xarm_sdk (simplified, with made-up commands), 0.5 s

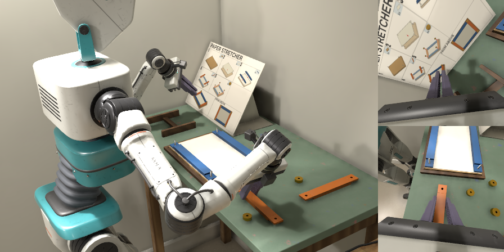R 359 -375 19, 8 50 -86, 99 -16 -1, 29. L 575 214 122, 68 10 -72, -55 -57 -61, 6. Base. Camera -365 -1206 771, 49 76 -43, 82 -56 -7
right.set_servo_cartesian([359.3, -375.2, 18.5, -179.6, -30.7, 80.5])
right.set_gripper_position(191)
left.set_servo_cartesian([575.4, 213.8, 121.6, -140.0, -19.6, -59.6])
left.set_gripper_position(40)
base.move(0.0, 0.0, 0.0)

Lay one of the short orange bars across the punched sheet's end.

right.set_servo_cartesian([363.8, -370.3, 67.7, -179.7, -30.6, 77.4])
right.set_gripper_position(2)
left.set_gripper_position(53)
base.move(-0.2, 0.0, 0.0)
